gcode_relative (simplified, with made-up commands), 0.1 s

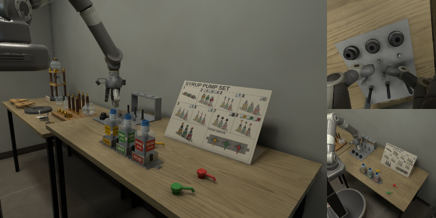R 517 315 93, 0 0 -100, 18 98 0, 23, tips 0 -27 157, 30 124 158, 0 19 159, -30 121 160. Base. Camera 88 -882 381, 52 82 -23, 85 -53 3

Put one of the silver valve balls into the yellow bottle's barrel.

G91 G1 X2.7 Y18.0 Z-11.3 A-0.2 B0.2 C0.8 S16.0
M100 (thumb) 0.0 2.7 -1.2
M100 (index) 0.0 -2.8 2.4
M100 (middle) 0.0 -5.1 -2.3
M100 (ring) 0.0 -2.5 2.5
